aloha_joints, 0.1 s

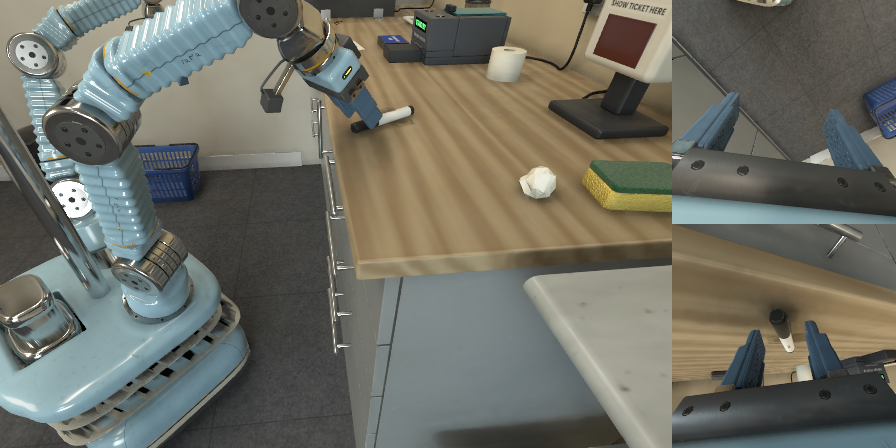R joints 64 -13 16 63 15 82 -37, 351 -538 315, 63 -14 -77, 22 98 0, 46. L joints -23 9 0 70 -19 108 18, 425 202 221, 0 0 -100, 0 100 0, 94. Torso joints 169. Camera -103 -864 527, 60 50 -62, 64 -77 -1
[-0.403, 0.159, 0.003, 1.230, -0.338, 1.879, 0.323, 1.00, 1.125, -0.225, 0.283, 1.105, 0.258, 1.432, -0.649, 0.49, 0.169]

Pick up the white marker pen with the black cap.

[-0.403, 0.158, 0.003, 1.230, -0.338, 1.879, 0.323, 1.00, 1.121, -0.242, 0.268, 1.170, 0.267, 1.386, -0.667, 0.49, 0.169]
